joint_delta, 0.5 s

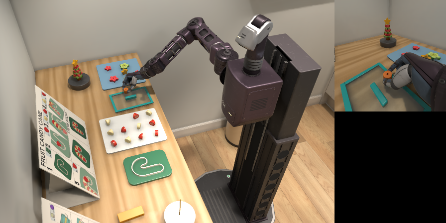R joints 88 92 -116 116 16 -38 139, 462 -410 900, 55 36 -75, 54 -84 0, 9, tips 13 24 104, 14 54 106, 5 37 54, -8 34 48, -18 34 44. Torso joints 645. Base. Camera 619 842 1968, -20 -69 -70, -96 28 0

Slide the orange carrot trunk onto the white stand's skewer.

R543508618587693399328491t501512497i502487496m500501499r500500500l500501499 B500500500
